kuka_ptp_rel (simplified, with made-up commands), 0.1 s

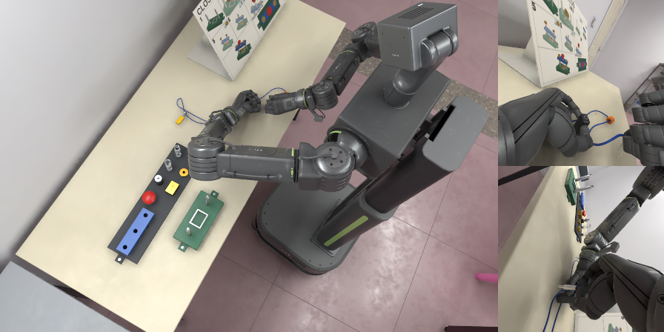R joints 34 34 -87 136 -16 -73 21, 352 10 63, 62 -10 -78, 37 91 18, 0, tips 13 33 91, 16 43 92, 5 37 57, -8 35 50, -18 34 45. L joints 79 33 -132 91 33 31 107, 398 0 28, -59 -70 -40, -78 63 5, 7, tips 15 -25 91, 15 -51 92, 5 -38 52, -9 -36 47, -18 -35 43. Torso joints 723. Base. Camera 80 643 1292, 15 -32 -94, -79 -60 8

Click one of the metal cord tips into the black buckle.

R: PTP_REL {A1 0.10, A2 0.06, A3 1.61, A4 -0.28, A5 5.42, A6 0.11, A7 1.29}
R: GRIP(0.3)
L: GRIP(0.0)
